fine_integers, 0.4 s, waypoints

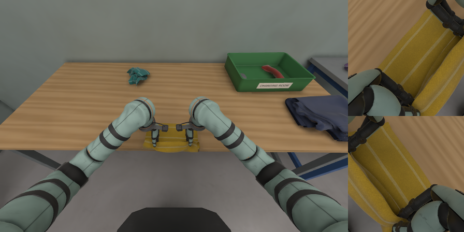R 419 -66 45, -47 -1 -88, 87 14 -47, 0, tips 14 31 105, 19 42 105, 4 40 106. L 417 79 44, -46 1 -89, -88 13 46, 1, tips 13 -29 106, 18 -42 106, 3 -43 106. Base. Head 0 42. Camera 153 0 543, 63 0 -77, 0 -100 0
41860,-6626,4468,-18018,-20685,4574,0,1383,3133,10531,1859,4216,10520,360,4030,10590,41706,7913,4419,18158,-20616,-4527,97,1315,-2903,10591,1844,-4212,10551,341,-4308,10619,0,0,0,7,7346

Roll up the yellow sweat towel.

42600,-6577,3616,-16406,-18805,6493,0,1430,4952,9850,1686,3274,10112,418,3405,10242,42314,7959,3557,16531,-18729,-6408,52,1492,-5124,9789,1642,-3019,10054,391,-3613,10259,-1,-7,2,-4,7344
